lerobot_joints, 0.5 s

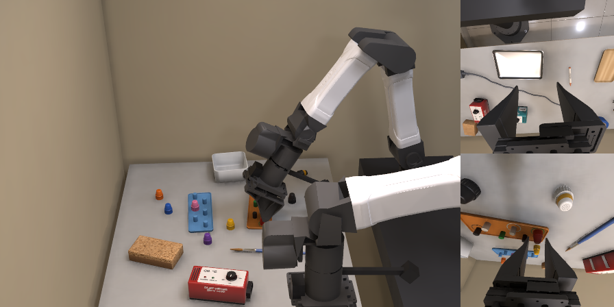R joints 11 12 130 8 94 7, 414 -239 31, 51 2 -86, -5 100 0, 31. L joints 0 4 98 78 90 1, 306 302 190, 1 0 -100, -2 100 0, 75. Camera 469 1142 1044, 2 -85 -52, -100 0 -4
{"right_j1.pos": 11.1, "right_j2.pos": 11.8, "right_j3.pos": 129.6, "right_j4.pos": 8.2, "right_j5.pos": 94.4, "right_j6.pos": 7.0, "right_grip.pos": 42, "left_j1.pos": -0.4, "left_j2.pos": 3.5, "left_j3.pos": 97.7, "left_j4.pos": 78.4, "left_j5.pos": 90.2, "left_j6.pos": 0.7, "left_grip.pos": 100}

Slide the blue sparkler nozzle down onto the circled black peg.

{"right_j1.pos": 7.4, "right_j2.pos": 18.0, "right_j3.pos": 109.6, "right_j4.pos": 21.8, "right_j5.pos": 93.1, "right_j6.pos": 4.6, "right_grip.pos": 46, "left_j1.pos": -0.4, "left_j2.pos": 3.5, "left_j3.pos": 97.7, "left_j4.pos": 78.4, "left_j5.pos": 90.2, "left_j6.pos": 0.7, "left_grip.pos": 100}
